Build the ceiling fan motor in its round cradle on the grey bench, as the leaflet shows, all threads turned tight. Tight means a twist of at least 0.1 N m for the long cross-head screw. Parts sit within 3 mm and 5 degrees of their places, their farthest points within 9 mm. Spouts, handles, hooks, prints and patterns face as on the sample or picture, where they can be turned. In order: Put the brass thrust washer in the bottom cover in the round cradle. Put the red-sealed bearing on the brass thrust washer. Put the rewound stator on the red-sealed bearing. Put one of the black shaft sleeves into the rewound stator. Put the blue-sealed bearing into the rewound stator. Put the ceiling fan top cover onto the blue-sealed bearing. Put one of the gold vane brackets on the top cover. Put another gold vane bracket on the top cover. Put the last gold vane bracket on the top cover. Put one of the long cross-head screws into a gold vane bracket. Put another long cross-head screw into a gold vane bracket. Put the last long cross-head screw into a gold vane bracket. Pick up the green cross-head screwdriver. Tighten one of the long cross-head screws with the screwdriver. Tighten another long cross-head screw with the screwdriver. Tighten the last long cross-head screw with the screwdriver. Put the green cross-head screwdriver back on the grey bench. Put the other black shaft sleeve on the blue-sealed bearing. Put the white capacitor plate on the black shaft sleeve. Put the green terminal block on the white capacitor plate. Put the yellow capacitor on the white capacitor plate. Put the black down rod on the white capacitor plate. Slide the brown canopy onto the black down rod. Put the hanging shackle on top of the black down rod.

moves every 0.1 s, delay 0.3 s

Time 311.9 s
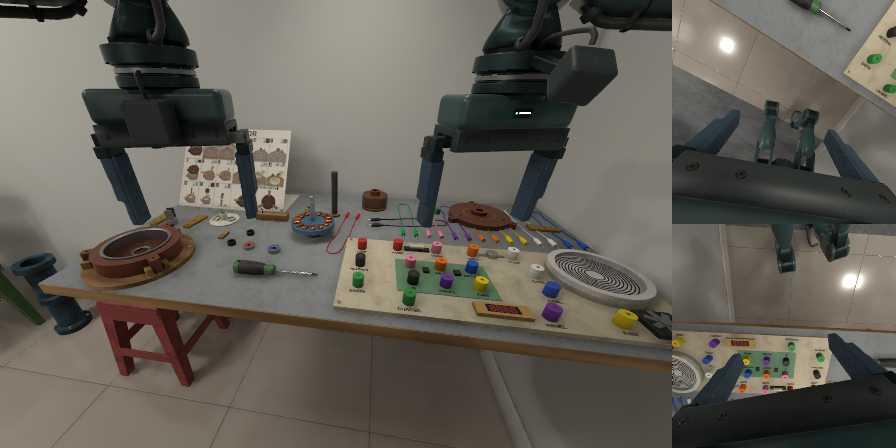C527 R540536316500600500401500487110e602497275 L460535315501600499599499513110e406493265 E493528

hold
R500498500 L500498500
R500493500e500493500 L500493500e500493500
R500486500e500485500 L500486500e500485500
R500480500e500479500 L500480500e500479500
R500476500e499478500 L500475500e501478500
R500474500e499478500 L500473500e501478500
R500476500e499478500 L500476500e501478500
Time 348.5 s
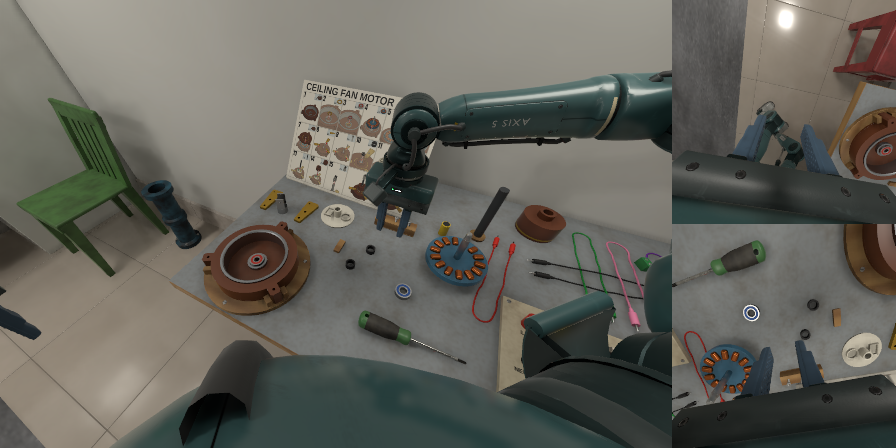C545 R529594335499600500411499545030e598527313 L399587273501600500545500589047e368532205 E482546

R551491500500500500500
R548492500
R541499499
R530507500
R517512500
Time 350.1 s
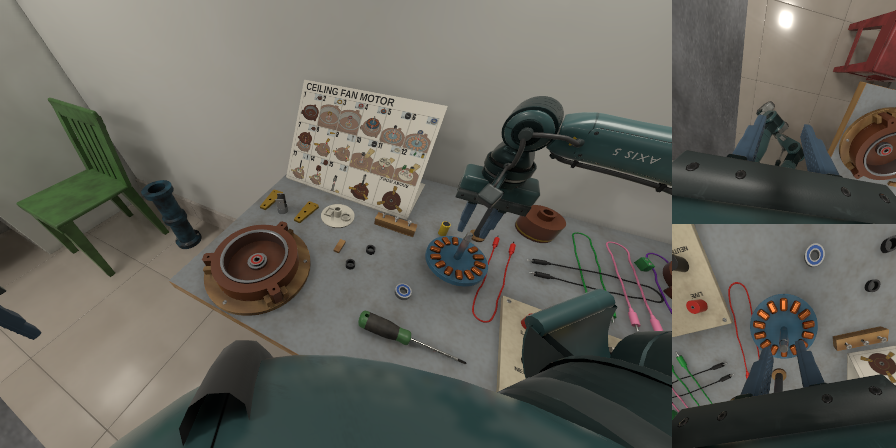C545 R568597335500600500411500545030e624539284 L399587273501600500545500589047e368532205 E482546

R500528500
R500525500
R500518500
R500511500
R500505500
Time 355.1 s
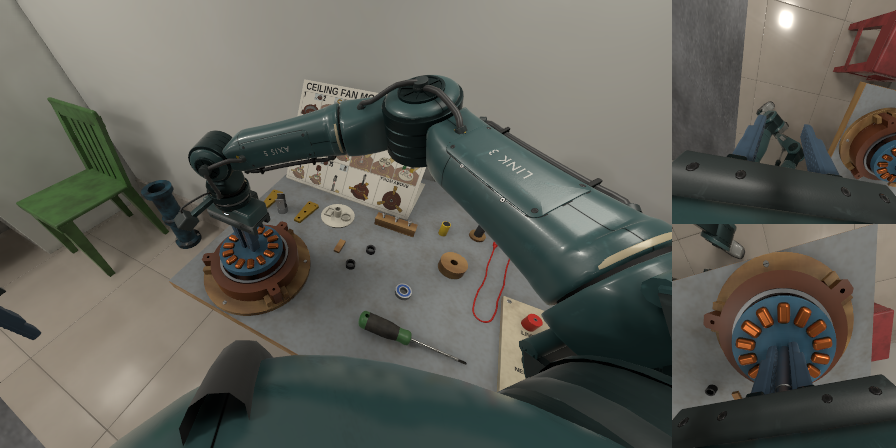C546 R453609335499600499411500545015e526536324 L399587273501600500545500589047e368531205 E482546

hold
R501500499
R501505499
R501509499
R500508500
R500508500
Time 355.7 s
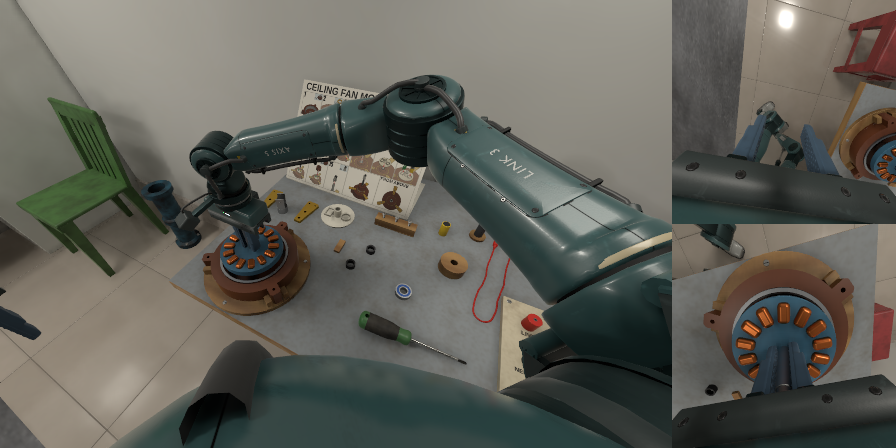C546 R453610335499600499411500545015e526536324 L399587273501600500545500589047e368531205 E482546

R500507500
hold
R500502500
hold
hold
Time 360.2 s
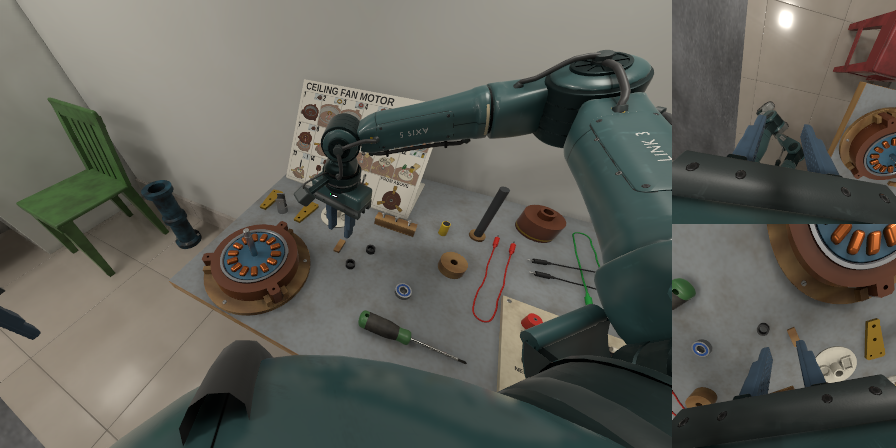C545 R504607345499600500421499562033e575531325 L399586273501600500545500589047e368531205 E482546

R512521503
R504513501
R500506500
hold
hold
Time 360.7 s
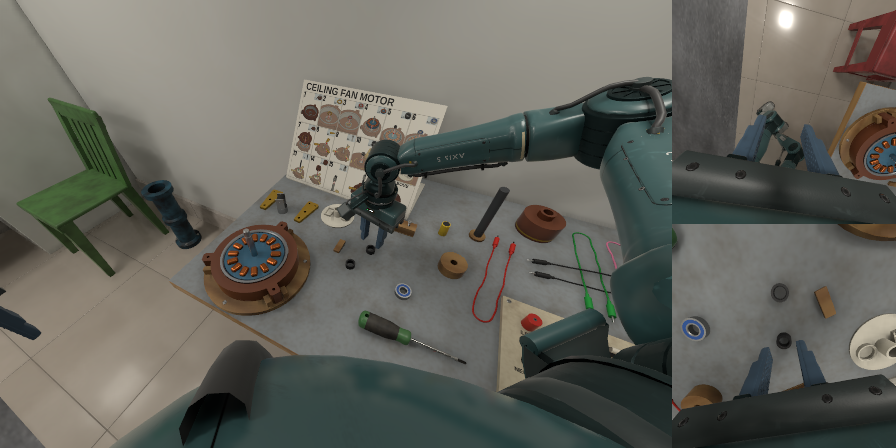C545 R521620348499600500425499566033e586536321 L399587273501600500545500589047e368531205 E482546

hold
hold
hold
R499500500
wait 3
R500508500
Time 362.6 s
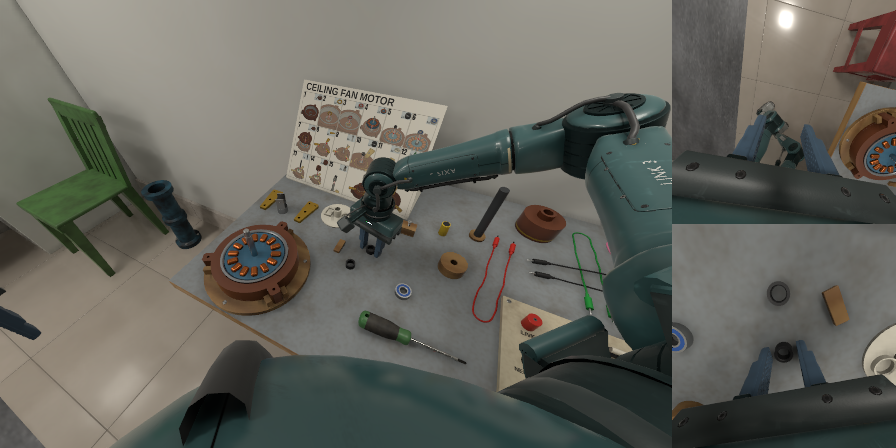C545 R521628348499600500425500566028e584540322 L399587273501600500545500589047e368531205 E482546

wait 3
R499492500
R497483499
R487476497
R475474496
R463473494e474485509
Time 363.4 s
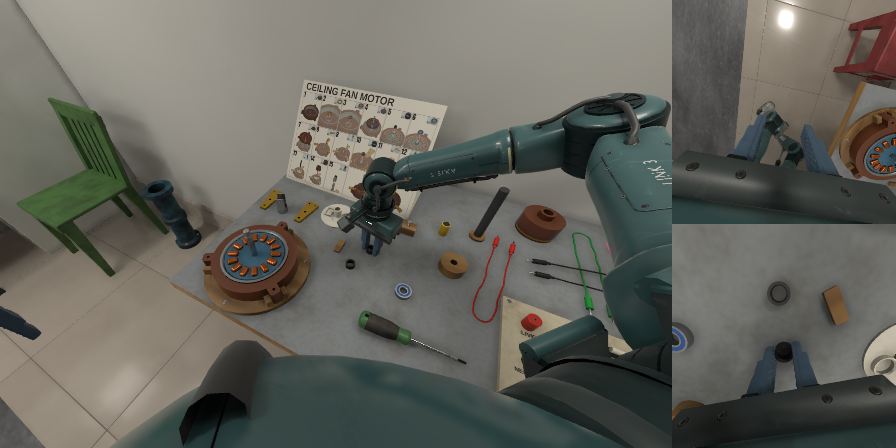C545 R521627348499600500425500566021e585539322 L399587273501600500545500589047e368531205 E482546

R458475493
R456476492
R456477492
R455477492
R455476492
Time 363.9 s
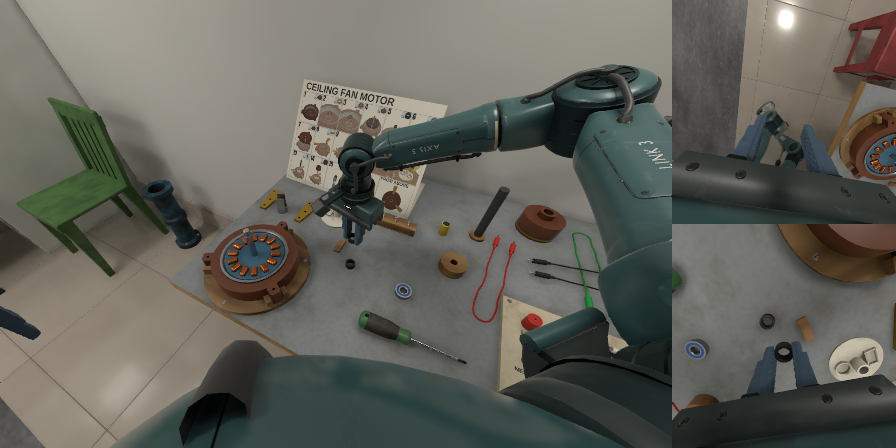C545 R507613345500600500425500566021e575533325 L399586273501600500545500589047e368531205 E482546

R456476492
R456476492
R456476492e460488497
R456476492
R456477493
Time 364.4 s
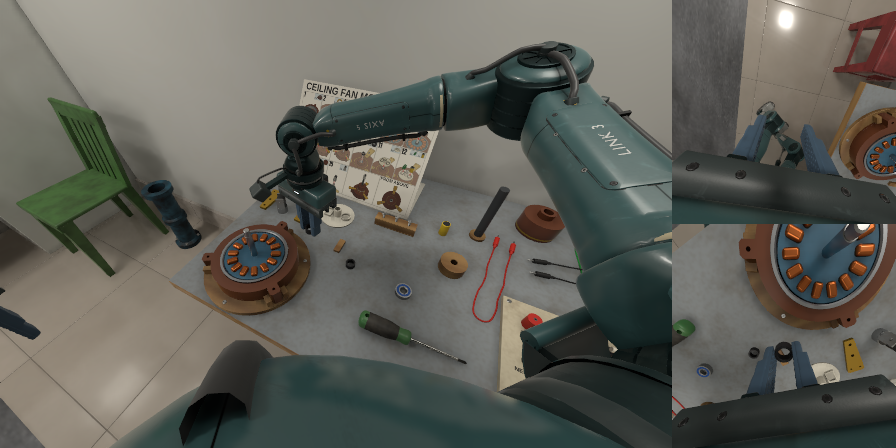C545 R483601341499600499425500566021e556528328 L399586273501600500545500589047e368531205 E482546

R459482493
R467492494
R475503495
R486510497
R495512500
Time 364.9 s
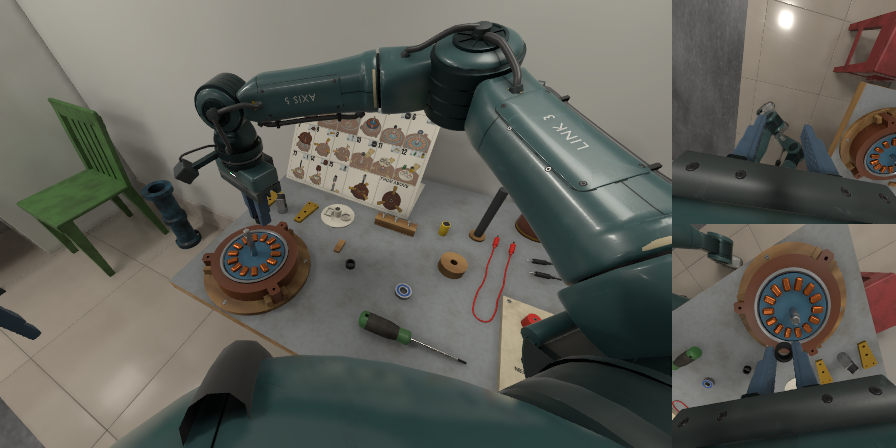C545 R460589336500600499425500566021e535524325 L399587273501600500545500589047e368531205 E482546

R499508501
hold
hold
hold
R501504501
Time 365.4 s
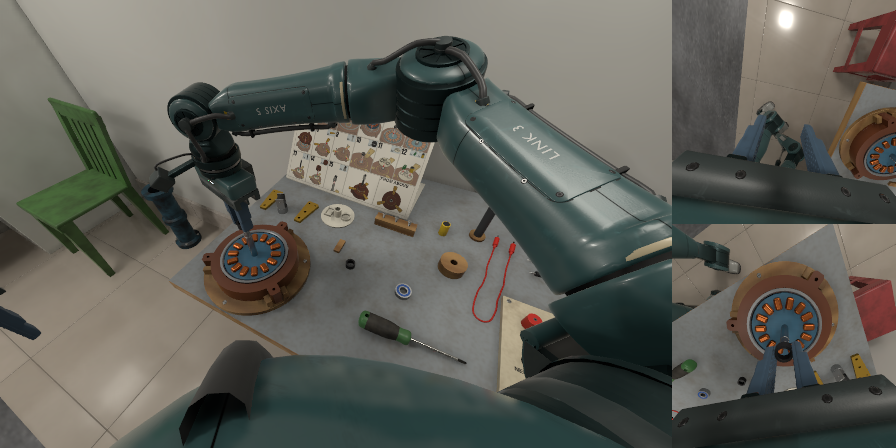C545 R453593335499600499425500566021e528527323 L399587273501600500545500589047e368531205 E482546

R501508501
R501510501
R500510501
R500511500
R500512500
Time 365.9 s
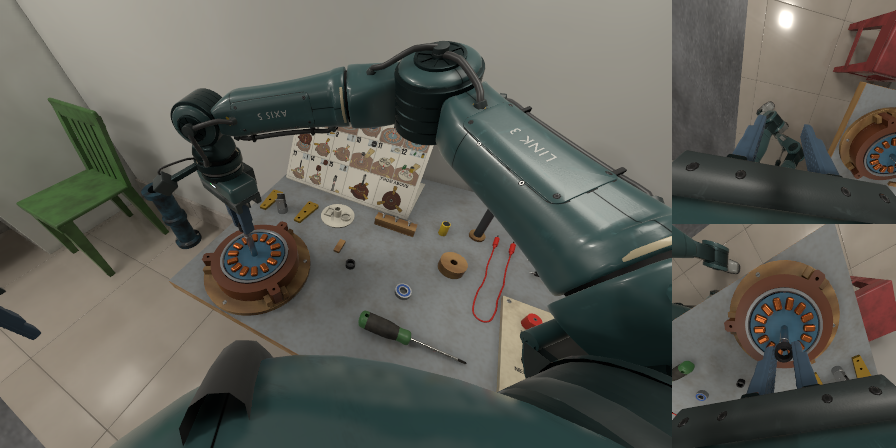C545 R453595335499600499425500566021e528528324 L399587273501600500545500589047e368531205 E482546

R500513500
R500513500
hold
hold
hold
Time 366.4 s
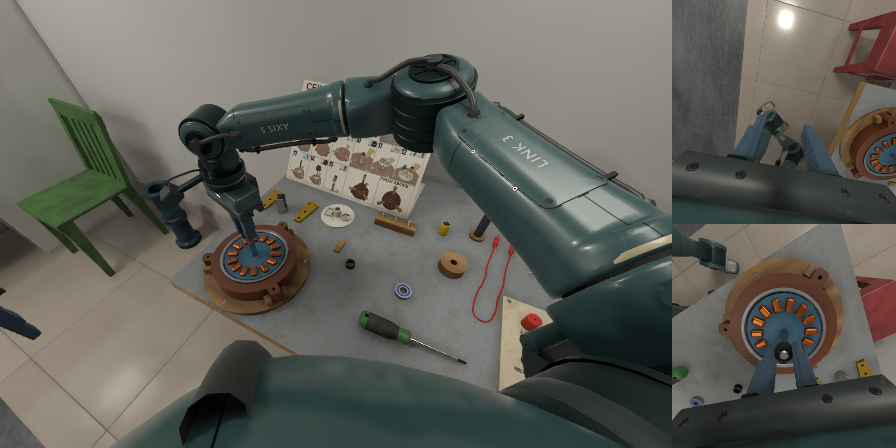C545 R453600335499600499425500566021e527531324 L399587273501600500545500589047e368531205 E482546

R500508500
R500514500
R500519500
R501521500
R501522500
R500522500
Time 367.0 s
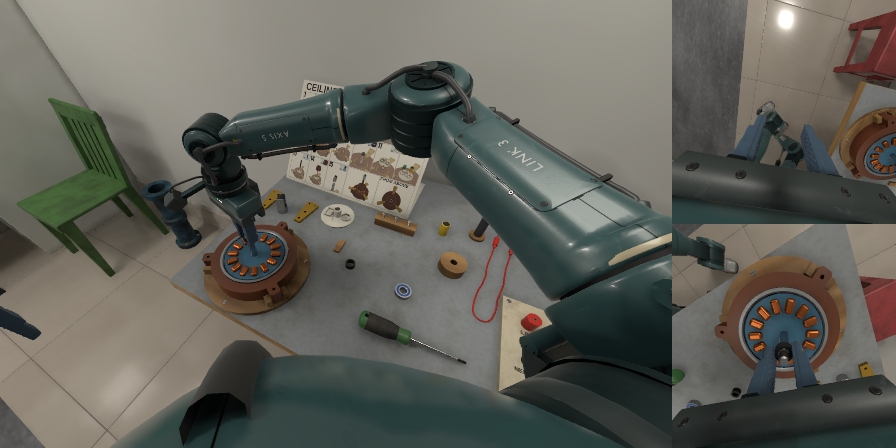C545 R453603335499600499425500566021e527533324 L399587273501600500545500589047e368531205 E482546

R500519500
R501516500
R501513500
R501511500
R501508500
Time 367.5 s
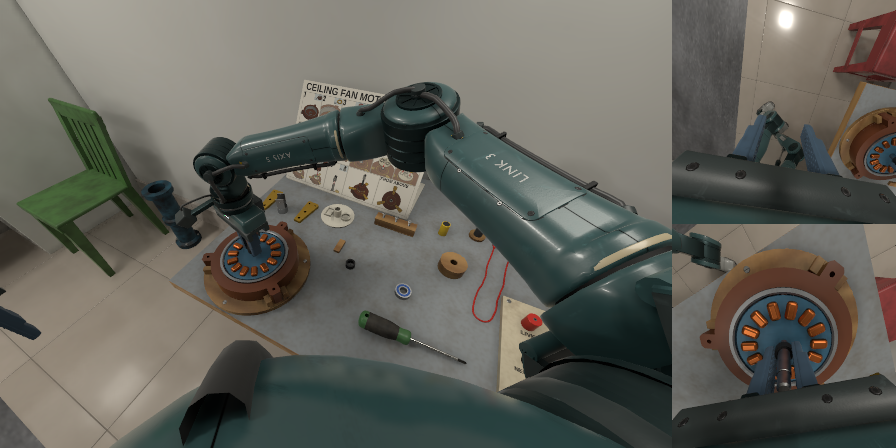C545 R453613335499600499425500566021e526538324 L399587273501600500545500589047e368531205 E482546

hold
hold
R500503500
R500500500500500500510
R500500500500500500509
hold
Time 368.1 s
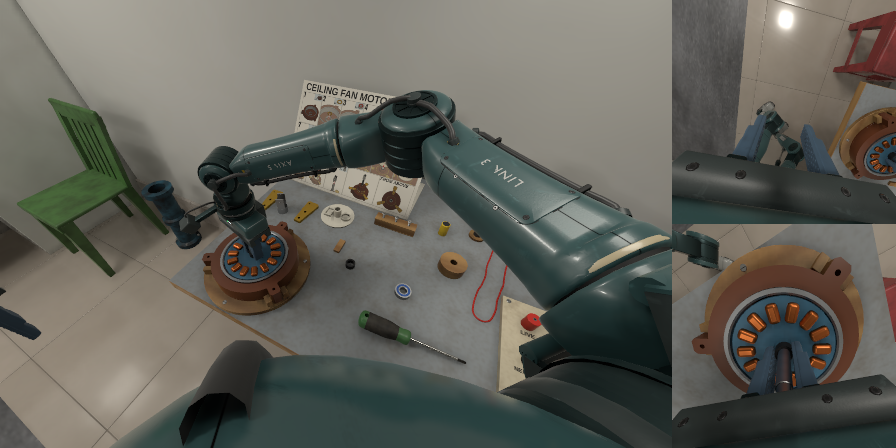C545 R453616335499600499425500566021e526540324 L399587273501600500545500589047e368531205 E482546

hold
R500498500
R500488500
R500477500
R500465500
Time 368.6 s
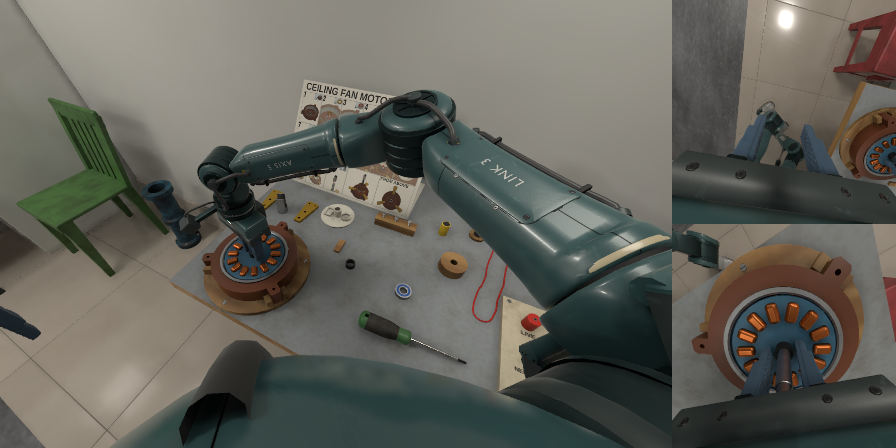C545 R453616335499600499425500566030e526540324 L399587273501600500545500589047e368531205 E482546

R500458500e503475499
R501456499e504473498
R506461498500500500515
R519473496
R533486494
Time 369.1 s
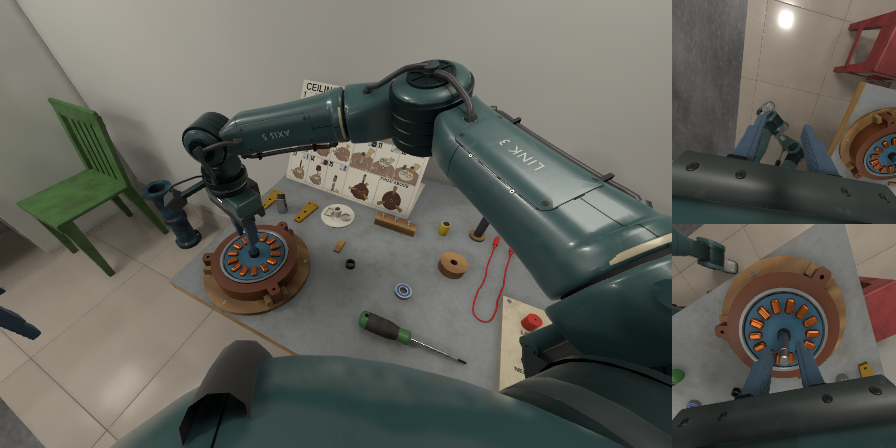C545 R454598335499600499425500566030e528529324 L399587273501600500545500589047e368531205 E482546

R545500491
R551509489
R553516489
R552519490
R552521489
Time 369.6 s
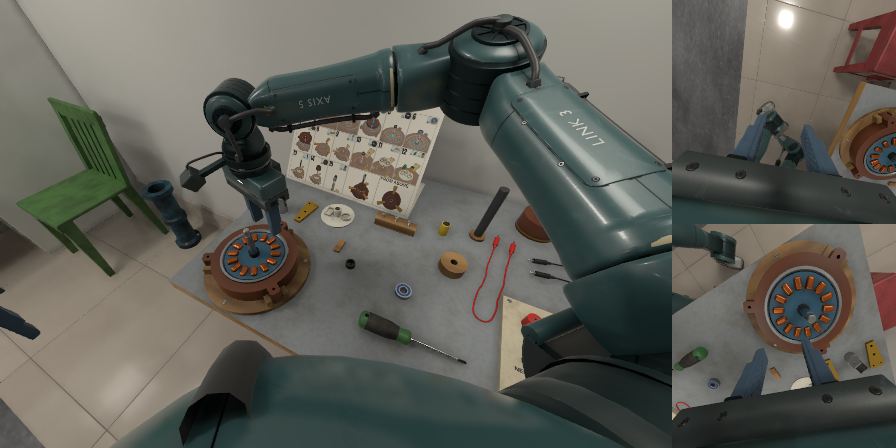C545 R471592332498600500425499566045e547523327 L399586273501600500545500589047e368531205 E482546

R552520489e547505495
R552519489e547503491
R552518489
R552519489
R552519489
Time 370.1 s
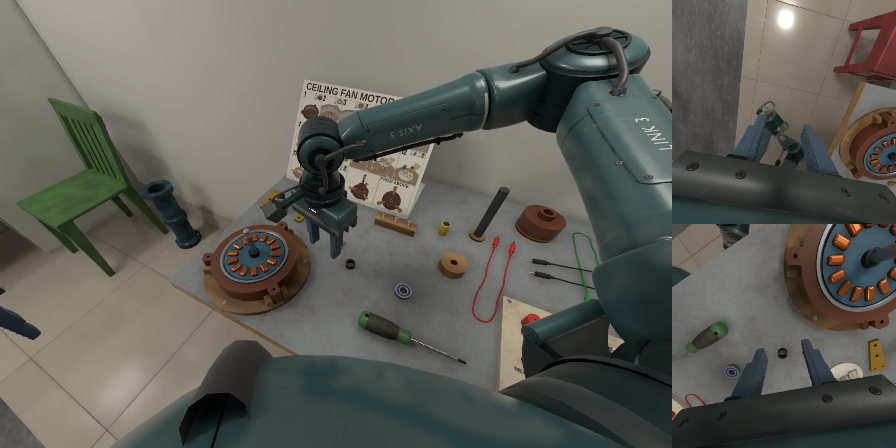C545 R496601327498600500425499566045e568526326 L399587273501600500545500589047e368532205 E482546

R551519489
R550519490
R543522491
R534524493
R519522496
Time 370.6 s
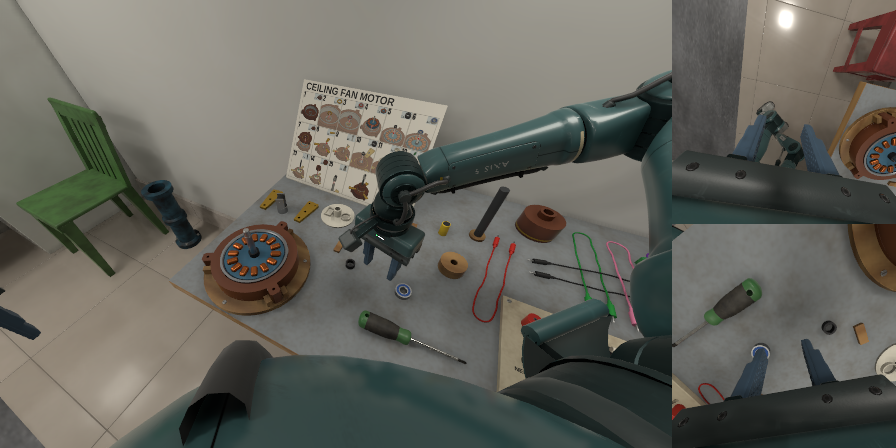C545 R527612321499600500425499566045e599532314 L399586273501600500545500589047e368531205 E482546

R508517499
R502510500
hold
hold
hold
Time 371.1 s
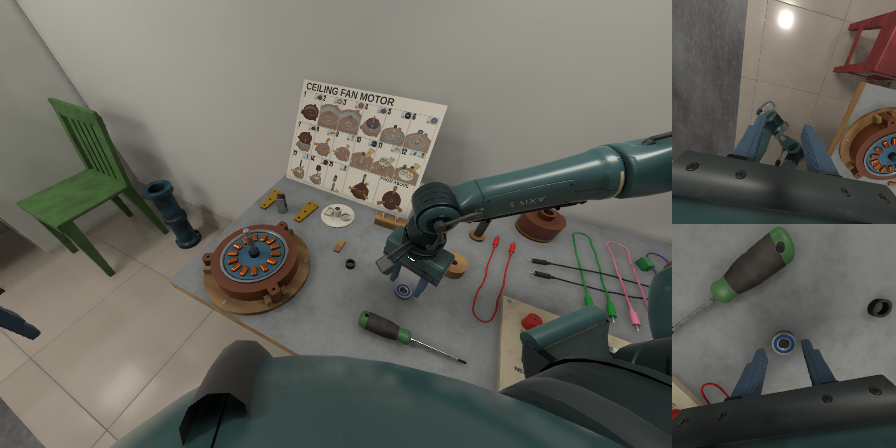C545 R537622319499600500425499566045e606537308 L399586273501600500545500589047e368531205 E482546

R499507500
R499514500
R499516500
R500512501
R500506500
hold
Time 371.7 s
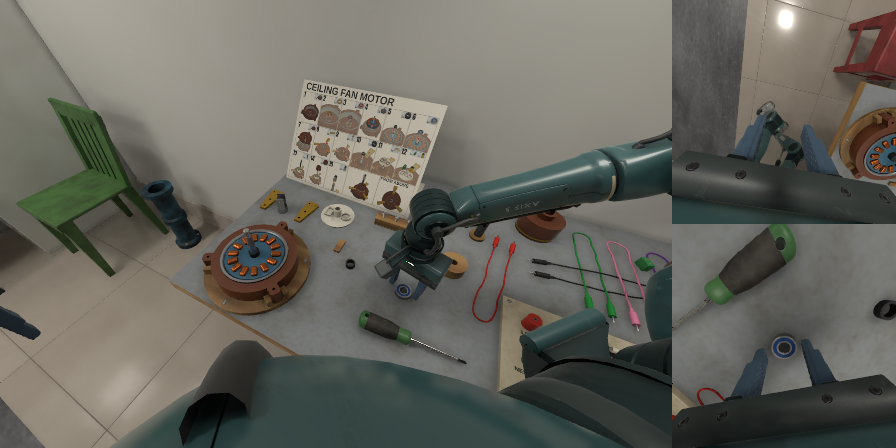C545 R536625319499600500425499566045e605538309 L399586273501600500545500589047e368531205 E482546

hold
R500500500500500500460
R500500500500500500460
R500500500500500500460
hold
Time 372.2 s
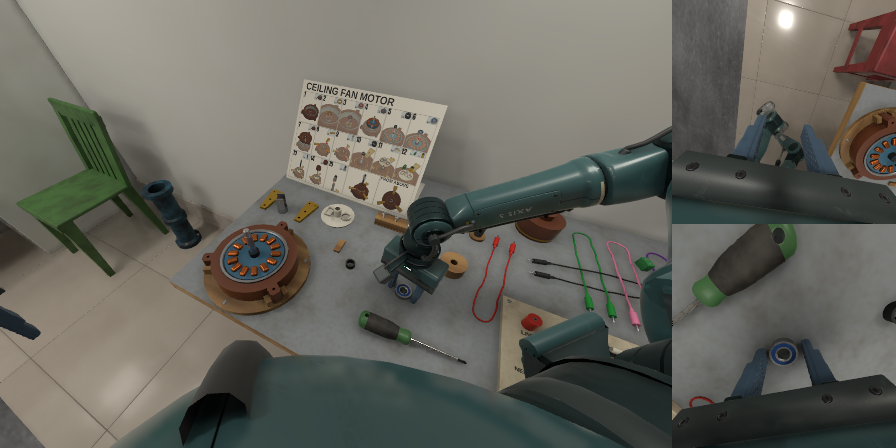C545 R536628319499600500425499566045e604540310 L399586273501600500545500589047e368531205 E482546

hold
hold
R499491500
R496483501
R484477503
R471475506
